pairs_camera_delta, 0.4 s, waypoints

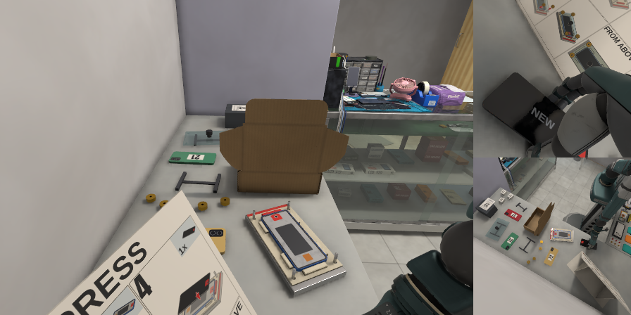R 155 304 350, -3 90 44, -99 4 -15, 66, tips 13 8 125, 22 89 126, 3 90 126. Base. Camera 452, 1 -87 -49

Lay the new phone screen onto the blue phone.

position x=+10 y=-54 z=-20 rotation rx=-0.5 ry=+0.8 rz=+0.6 grip=-14 thumb thumb_x=+1 thumb_y=+7 thumb_z=+0 index index_x=+0 index_y=-5 index_z=+0 middle middle_x=+0 middle_y=-3 middle_z=+0
